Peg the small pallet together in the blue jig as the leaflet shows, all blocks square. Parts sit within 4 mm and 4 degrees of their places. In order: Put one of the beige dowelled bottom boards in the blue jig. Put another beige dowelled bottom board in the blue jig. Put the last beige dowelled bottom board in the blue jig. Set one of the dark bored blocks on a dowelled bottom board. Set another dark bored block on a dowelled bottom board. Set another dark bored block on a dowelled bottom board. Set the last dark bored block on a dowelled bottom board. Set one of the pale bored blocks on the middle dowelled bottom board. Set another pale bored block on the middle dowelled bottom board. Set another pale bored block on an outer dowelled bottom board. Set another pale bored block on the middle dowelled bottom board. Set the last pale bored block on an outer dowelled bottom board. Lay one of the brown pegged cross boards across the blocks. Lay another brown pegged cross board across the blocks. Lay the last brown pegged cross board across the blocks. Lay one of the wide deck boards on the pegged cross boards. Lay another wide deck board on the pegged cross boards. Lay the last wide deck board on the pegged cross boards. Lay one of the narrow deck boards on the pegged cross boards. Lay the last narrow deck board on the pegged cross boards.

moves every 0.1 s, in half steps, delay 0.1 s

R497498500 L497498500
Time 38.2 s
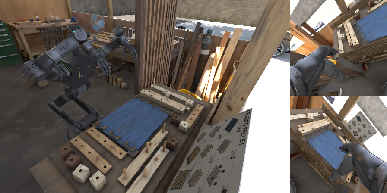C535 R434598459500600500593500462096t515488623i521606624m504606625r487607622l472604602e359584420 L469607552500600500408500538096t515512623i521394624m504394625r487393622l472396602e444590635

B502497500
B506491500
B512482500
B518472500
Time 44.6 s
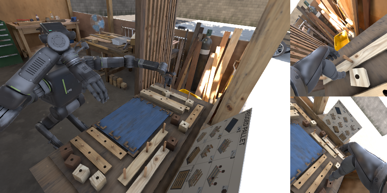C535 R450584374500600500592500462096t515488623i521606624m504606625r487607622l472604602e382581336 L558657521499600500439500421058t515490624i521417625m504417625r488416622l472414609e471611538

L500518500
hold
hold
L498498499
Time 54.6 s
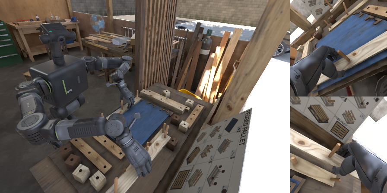C535 R502641333505600504580499440045t515516624i521576626m504576625r487576621l473572609e401604342 L471662456496600494420500561051t515485624i521419626m504419625r487419621l473423609e463617553

R475482618501500496500 L525414565504500498500t500505500l501495500
R476494621502498494500 L530414575504500498500l500498500
R476506621501498496500 L532416579504500498500l500499500
R477516619501498496500 L531418580505500497500
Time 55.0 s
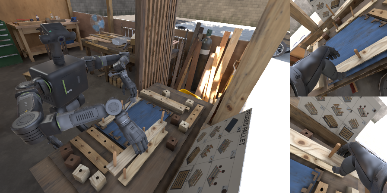C535 R498637354508600504580496440045t515516624i521576626m504576625r487576621l473572609e399602341 L476647467497600496420500561062t515492624i521415626m503414625r488414621l473413609e457610563

R477528619501498496500 L529422576
R478534615502498494500 L525430568505500497500
R477540612502498494500 L522444553
R477542612499500494500 L514460537
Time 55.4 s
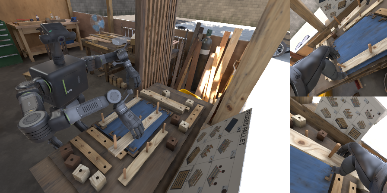C535 R494642377511599505581494441045t515516624i521576626m504576625r487576621l473572609e403604344 L482633481499600498420500561063t515492624i521415626m503414625r488414621l473412609e448606572

R475542613501500496500 L508476522501500498500
R476540614501498496500
R477542609501498496500
R477542607501498496500
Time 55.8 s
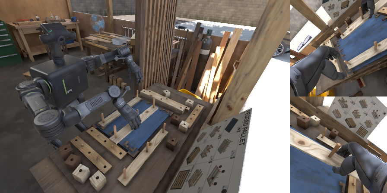C535 R490651401515599505581491442045t515516624i521576626m504576625r487576621l473572609e413609353 L485627487500600500421500561063t515492624i521415626m503414625r488414621l473412609e445605574

R479542598501498496500
R481538582501498496500
R487532558
R491524534
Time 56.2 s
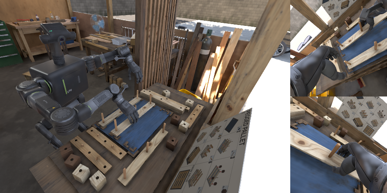C535 R487659417517598505581489443045t515516624i521576626m504576625r487576621l473572609e418612360 L485628487500600500420500561063t515492624i521415626m503414625r488414621l473412609e445605574

R494514513501500498500 L497496498
hold
R497500500
hold
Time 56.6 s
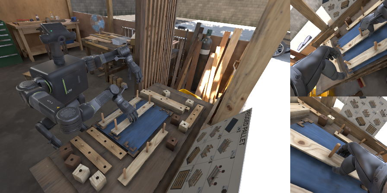C535 R486662422518598505581488443045t515516624i521576626m504576625r487576621l473572609e420615363 L485627487500600500420500561063t515492624i521415626m503414625r488414621l473412609e446605574

R497496500
R497498498
R497504498501502498500
R500514497502502497500t502523495m500493499r501498500l499500500
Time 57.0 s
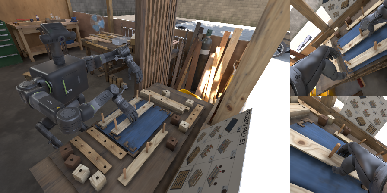C535 R486663422518598505581488442045t515516624i521576626m504576625r487576621l473572609e420615363 L485627487500600500420500561063t515492624i521415626m503414625r488414621l473412609e446605574

R498516499
R498514499
R500506500
R502504501
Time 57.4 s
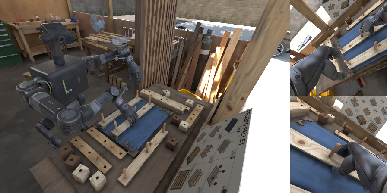C535 R486666422519598506580488442045t515516624i521576626m504576626r488576622l472572609e420617363 L485627487500600500420500561063t515492624i521415626m503414625r488414621l473412609e446605574

R502502504501500498500
Rt501522496i499489498l500499500
R496500502
R492500501501500498500
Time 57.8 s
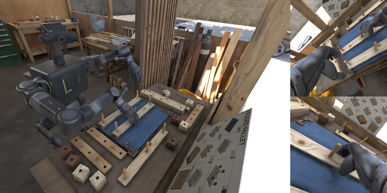C535 R487667422520598506580487442045t515516624i521576626m504576626r488577622l472572609e420617363 L485627487500600500420500561063t515492624i521415626m503414625r488414621l473412609e446605574

R490500503503500500500
R492502501503500502500t502521496m500494499l501500500
R497500498507500508500
R501502496508500512500t502520496
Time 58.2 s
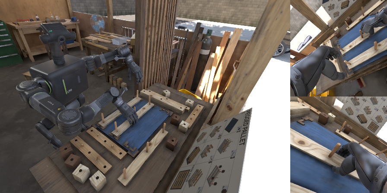C535 R486667423519598508580489442045t515517624i521577626m504577626r488577622l472572609e420618363 L485627487500600500420500561063t515492624i521415626m503414625r488414621l473412609e445605574

R501500496510500510500m500493498
R501500496507502508500i500489498
Rl499500500
R500498497502500501500
